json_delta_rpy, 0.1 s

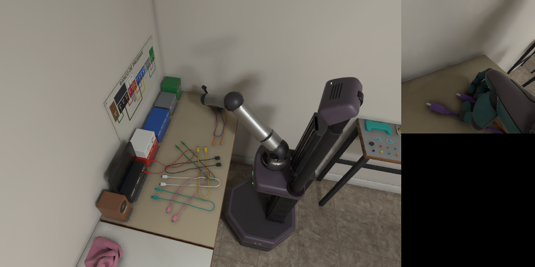R 463 -431 -2, 20 -32 -93, -82 -57 2, 10, tips 17 29 107, 18 65 108, 7 44 74, -10 40 66, -21 39 59. Base. Camera 287 805 1220, 14 -61 -78, -97 -23 0

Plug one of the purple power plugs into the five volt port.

{}
